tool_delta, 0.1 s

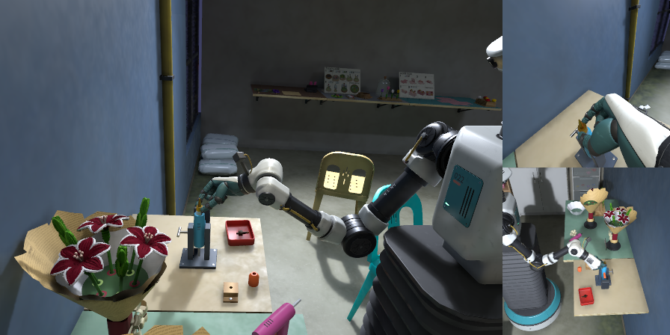R -110 507 872, -64 67 -37, -50 0 87, 5, tips 14 33 123, 17 62 126, 7 43 66, -9 40 59, -22 40 53. Base. Camera 697, 3 39 92, 100 -7 0

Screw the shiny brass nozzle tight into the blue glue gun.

R501501501504500497509t499492500i498507499m500500502r500500500l500500501 B500500500
